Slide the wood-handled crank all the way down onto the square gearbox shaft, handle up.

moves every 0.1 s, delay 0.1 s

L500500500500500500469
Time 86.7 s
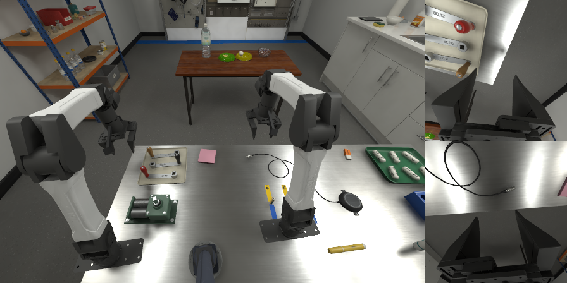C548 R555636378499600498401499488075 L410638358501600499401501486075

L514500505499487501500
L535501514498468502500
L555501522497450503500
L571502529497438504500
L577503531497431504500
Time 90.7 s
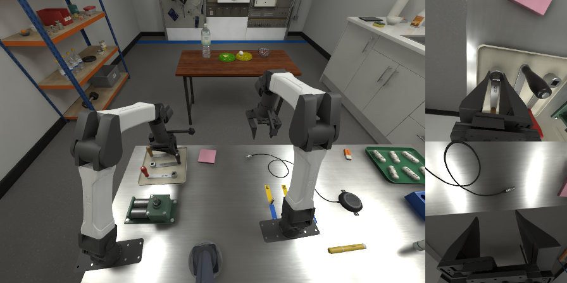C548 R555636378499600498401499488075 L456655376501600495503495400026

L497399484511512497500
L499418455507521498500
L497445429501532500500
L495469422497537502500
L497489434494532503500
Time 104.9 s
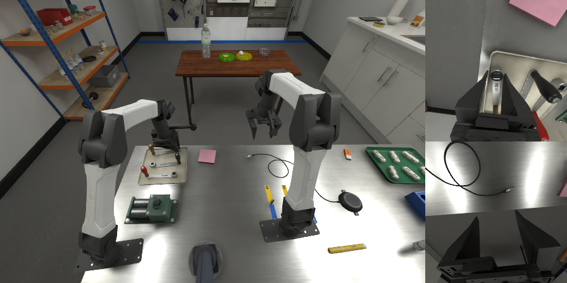C548 R555636378499600498401499488075 L458659380501600497504497400033

L506491493504508500500
L507492494
L507495496504507499500
L505506495501505500500
L504516493498504501500
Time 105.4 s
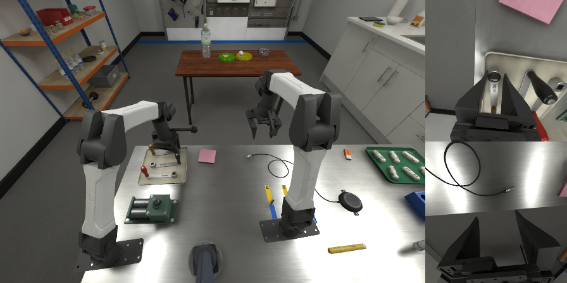C548 R555636378499600498401499488075 L459660378500600498499498400033

L503517493
hold
hold
hold
hold
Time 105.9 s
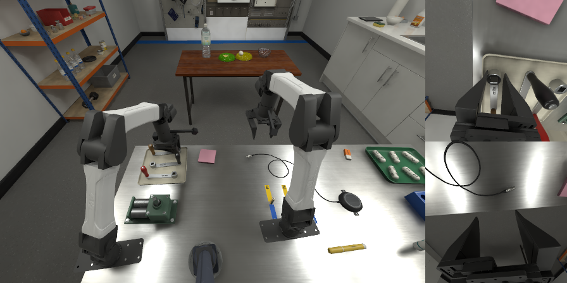C548 R555636378499600498401499488075 L459661378500600497498498400033

L502511495498503501467
hold
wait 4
L503472498500502500500
L503435502503502500500
L500407504507502499500
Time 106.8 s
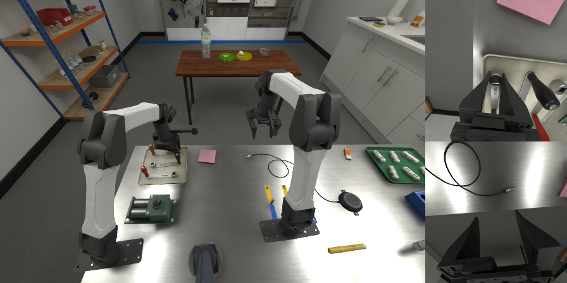C548 R555636378499600498401499488075 L459660378500600497498497400026

L497390504513504497500
L496399480512512497500
L495418447506523498500
L493443422500533500500
L491467407495542502500
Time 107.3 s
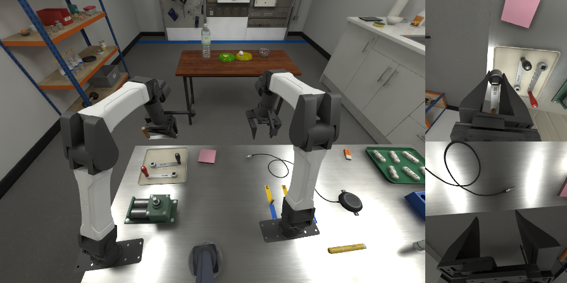C548 R555636378499600498401499488075 L459630375504599510488511401026

L491486397492547504500
L491495397491551503500
L491495404495552501500
L492492410499552499500
L491491410501552498500
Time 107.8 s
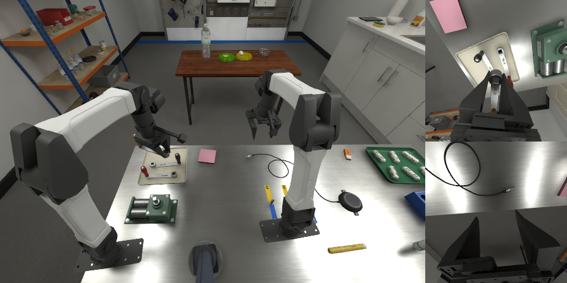C548 R555636378499600498401499488075 L456628342502600499441500419026

L491492410502550497500
L491495415501546497500
L490497425499539498500
L491499441499531498500
L493499458499523499500
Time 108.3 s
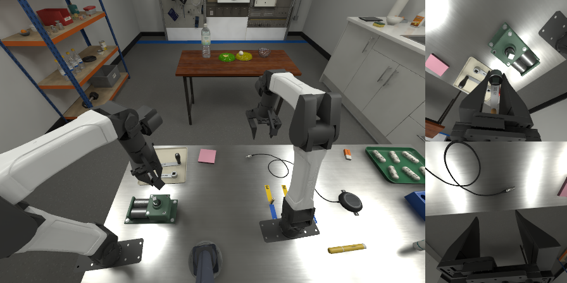C548 R555636378499600498401499488075 L453627314503600499410502456026

L495500473
L497499484500510499500
hold
hold
L501507495499505500500
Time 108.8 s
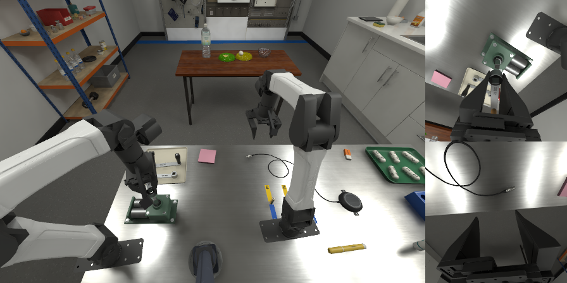C548 R555636378499600498401499488075 L452627309503600498406502466026

L502515496498505501500
L502518496498505502500
L503518498498505501500
hold
L503509502
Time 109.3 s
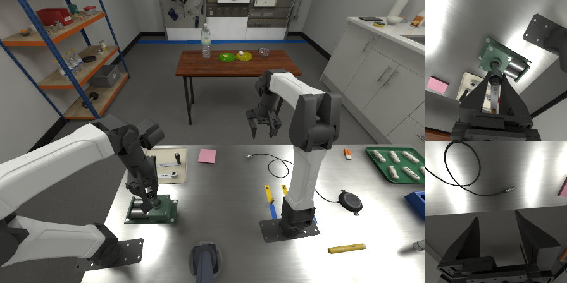C548 R555636378499600498401499488075 L452631307501600495405499469026

hold
hold
L503506503500499501500
L503508504501497502500
L502510504500499502500
L501511503501503501500
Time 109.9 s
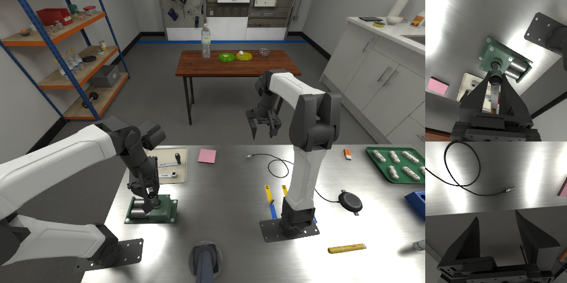C548 R555636378499600498401499488075 L452632308501600495405499469026

L500511502500505501500
L501510502501506500500
L501509502500508500500
L502509503
L502507504502499500500
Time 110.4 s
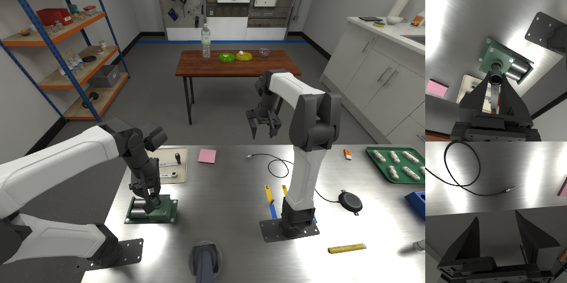C548 R555636378499600498401499488075 L452634308500600495404499472026

L502504505504490500500
L501504505505488500500
L501503505
L501502505
hold
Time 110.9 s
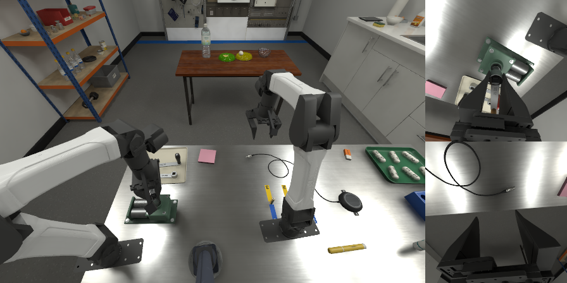C548 R555636378499600498401499488075 L452635308500600495405498468026

hold
L500508504502498500500
L500514504502503501500
L500518503501503501500
L501522502
L500522502501501501500
L501518503
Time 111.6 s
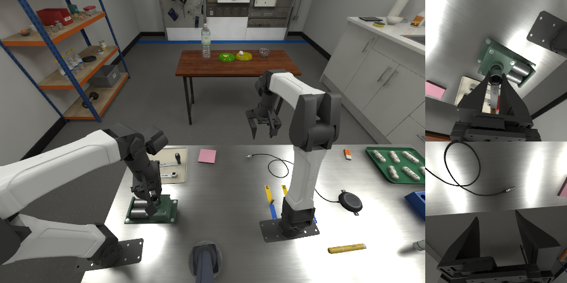C548 R555636378499600498401499488075 L452638308500600495405499470026

L501515503
hold
hold
L500512503
L500514502
L500515502
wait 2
L501509503501499501525
L501504504
L500499503
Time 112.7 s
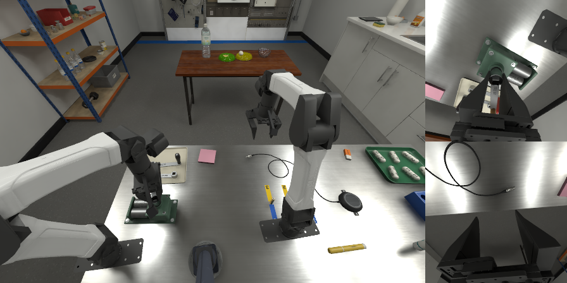C548 R555636378499600498401499488075 L452640308500600496405499470039

L500490502500499502500
L500480503500501502500
L500467504501503501500
L501453505506503497500
L500443503511503494500
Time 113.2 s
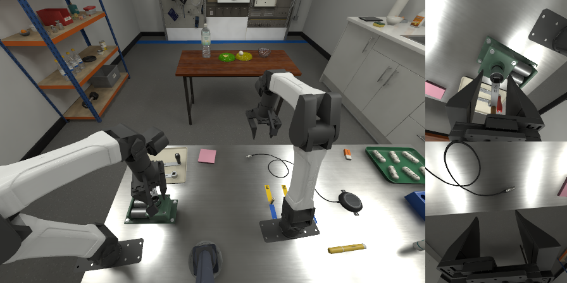C548 R555636378499600498401499488075 L453636309501600497405500470051

L497443500515503492500
L495448497516502492500
L494462495513502494500
hold
hold
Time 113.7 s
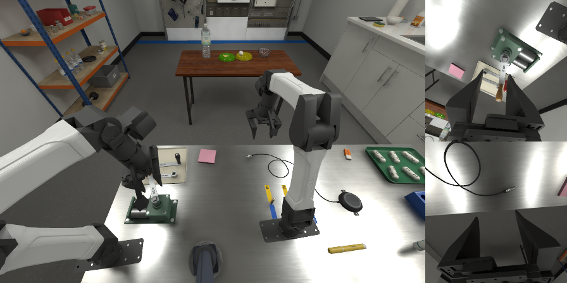C548 R555636378499600498401499488075 L453619311512598514405515471051

hold
hold
hold
hold
hold
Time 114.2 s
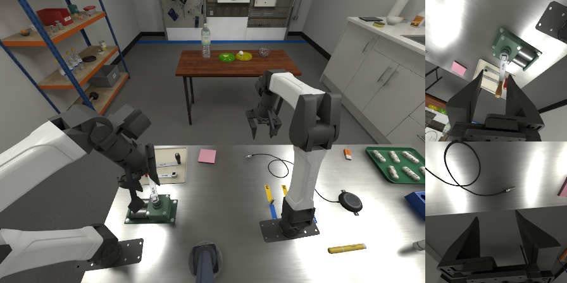C548 R555636378499600498401499488075 L453618310512598514405515471051

hold
hold
hold
hold
hold
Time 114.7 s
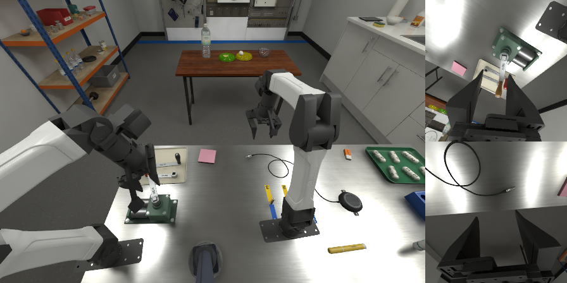C548 R555636378499600498401499488075 L453618310512598514405515471051

done
